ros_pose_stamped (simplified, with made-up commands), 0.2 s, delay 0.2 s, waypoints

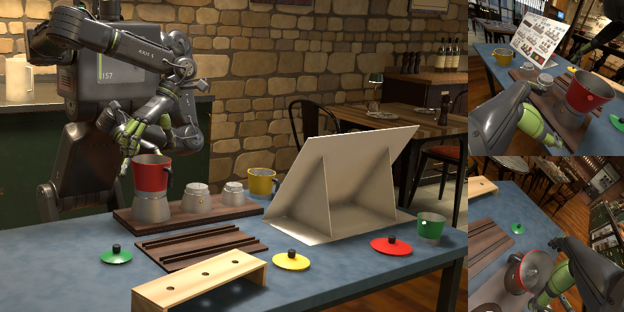R 481 -115 195, 1 0 -100, 13 -99 0, 96, tips 15 -19 119, 21 113 120, 4 114 122, -13 113 118, -28 110 99. L 378 -72 99, 67 -39 -62, -51 -86 0, 96, tips 15 12 123, 24 -104 125, 6 -107 126, -10 -40 66, -21 -39 60. Base. Camera 1705 -847 567, -75 61 -26, 62 78 6
right_pose: {position: {x: 0.4815, y: -0.1150, z: 0.1953}, orientation: {x: 0.998, y: 0.064, z: 0.004, w: 0.001}}
right_gripper: {position: 0.0960}
right_thumb: {thumb_x: 0.0147, thumb_y: -0.0194, thumb_z: 0.1191}
right_index: {index_x: 0.0209, index_y: 0.1129, index_z: 0.1202}
right_middle: {middle_x: 0.0041, middle_y: 0.1138, middle_z: 0.1216}
right_ring: {ring_x: -0.0128, ring_y: 0.1135, ring_z: 0.1180}
right_little: {little_x: -0.0276, little_y: 0.1097, little_z: 0.0986}
left_pose: {position: {x: 0.3779, y: -0.0721, z: 0.0994}, orientation: {x: 0.869, y: -0.239, z: 0.419, w: 0.112}}
left_gripper: {position: 0.0960}
left_thumb: {thumb_x: 0.0150, thumb_y: 0.0119, thumb_z: 0.1227}
left_index: {index_x: 0.0239, index_y: -0.1042, index_z: 0.1249}
left_middle: {middle_x: 0.0064, middle_y: -0.1066, middle_z: 0.1257}
left_ring: {ring_x: -0.0102, ring_y: -0.0401, ring_z: 0.0662}
left_little: {little_x: -0.0211, little_y: -0.0387, little_z: 0.0598}
base: {forward: 0.0000, left: 0.0000, turn_left: 0.000}

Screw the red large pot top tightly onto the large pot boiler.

right_pose: {position: {x: 0.4796, y: -0.1127, z: 0.1793}, orientation: {x: 0.989, y: 0.147, z: 0.003, w: 0.000}}
right_thumb: {thumb_x: 0.0149, thumb_y: -0.0197, thumb_z: 0.1190}
right_index: {index_x: 0.0208, index_y: 0.1129, index_z: 0.1202}
right_middle: {middle_x: 0.0041, middle_y: 0.1142, middle_z: 0.1215}
right_ring: {ring_x: -0.0127, ring_y: 0.1131, ring_z: 0.1179}
right_little: {little_x: -0.0280, little_y: 0.1112, little_z: 0.0974}
left_pose: {position: {x: 0.3783, y: -0.0720, z: 0.0991}, orientation: {x: 0.870, y: -0.239, z: 0.417, w: 0.111}}
left_thumb: {thumb_x: 0.0139, thumb_y: 0.0134, thumb_z: 0.1227}
left_index: {index_x: 0.0240, index_y: -0.1058, index_z: 0.1246}
left_middle: {middle_x: 0.0069, middle_y: -0.1070, middle_z: 0.1257}
left_ring: {ring_x: -0.0100, ring_y: -0.0399, ring_z: 0.0657}
left_little: {little_x: -0.0207, little_y: -0.0386, little_z: 0.0599}
base: {forward: 0.0003, left: 0.0000, turn_left: 0.000}
